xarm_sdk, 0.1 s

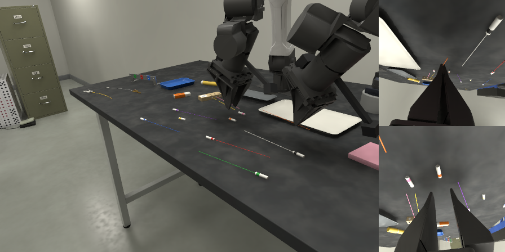R 365 -186 899, 12 -41 -90, 98 21 3, 24. L 325 -1 901, -1 -66 -75, 100 -3 2, 0. Camera 767 356 1142, -40 -82 -41, -88 47 -8
right.set_servo_cartesian([364.5, -186.3, 898.8, 178.2, 25.3, 101.6])
right.set_gripper_position(278)
left.set_servo_cartesian([324.7, -1.3, 900.6, 178.9, 41.0, 87.4])
left.set_gripper_position(0)

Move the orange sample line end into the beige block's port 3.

right.set_servo_cartesian([346.7, -205.7, 902.9, 179.5, 25.9, 110.9])
left.set_servo_cartesian([319.1, -21.4, 903.5, 179.0, 41.1, 86.6])
